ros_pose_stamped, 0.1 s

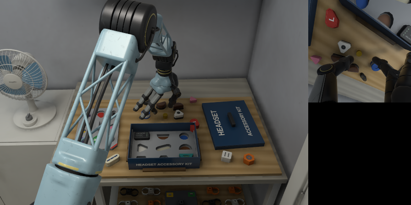R 711 -401 85, 0 0 -100, -26 96 0, 54, tips 0 -29 176, 30 126 155, 0 49 181, -30 127 155. Base. Camera -302 -151 943, 77 -15 -63, -22 -98 -3
pose: {position: {x: 0.7106, y: -0.4006, z: 0.0850}, orientation: {x: 0.132, y: -0.991, z: -0.001, w: 0.000}}
gripper: {position: 0.0540}
thumb: {thumb_x: 0.0000, thumb_y: -0.0288, thumb_z: 0.1758}
index: {index_x: 0.0303, index_y: 0.1264, index_z: 0.1553}
middle: {middle_x: 0.0000, middle_y: 0.0485, middle_z: 0.1806}
ring: {ring_x: -0.0303, ring_y: 0.1268, ring_z: 0.1550}
base: {forward: 0.0000, left: 0.0000, turn_left: 0.000}

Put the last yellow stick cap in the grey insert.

gripper: {position: 0.0433}
thumb: {thumb_x: 0.0000, thumb_y: -0.0292, thumb_z: 0.1757}
index: {index_x: 0.0303, index_y: 0.1259, index_z: 0.1558}
middle: {middle_x: 0.0000, middle_y: 0.0365, middle_z: 0.1796}
ring: {ring_x: -0.0303, ring_y: 0.1276, ring_z: 0.1542}
base: {forward: 0.0001, left: 0.0000, turn_left: 0.000}
